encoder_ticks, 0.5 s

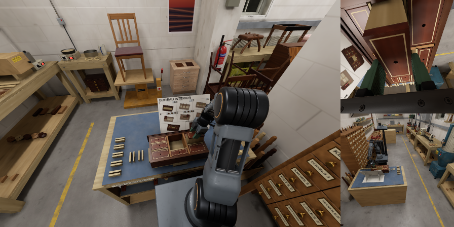R joints 22 22 120 22 47 52, 419 -89 952, 0 30 -95, -100 1 0, 45. Torso joints 531. Base. Head -11 44. Camera 20 151 1562, 70 -14 -70, -19 -98 0
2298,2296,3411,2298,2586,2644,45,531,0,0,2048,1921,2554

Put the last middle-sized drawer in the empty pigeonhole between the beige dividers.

2300,2395,3414,2343,2491,2582,35,531,0,0,2048,1920,2554
